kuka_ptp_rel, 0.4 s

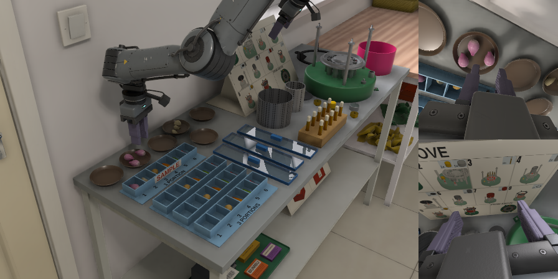R joints 5 64 -40 133 -53 -64 110, 350 -278 256, 48 -7 -87, 8 -99 12, 94. L joints 18 28 -15 64 -68 -56 84, 453 348 72, 0 -1 -100, 23 -97 1, 30. Torso joints 628. Base. Camera -356 1075 739, 51 -67 -53, -80 -60 0

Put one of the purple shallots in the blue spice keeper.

L: PTP_REL {A1 0.84, A2 -0.83, A3 0.43, A4 -1.30, A5 0.72, A6 -0.75, A7 1.52}
